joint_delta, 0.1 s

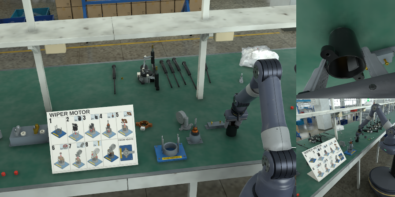R joints 51 44 93 1 23 -2, 390 -399 66, 22 -26 -94, 76 65 0, 59. Torso joints 505. Base. Camera -80 1131 1200, 47 -71 -53, -84 -54 -2

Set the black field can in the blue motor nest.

R484464498497536493490
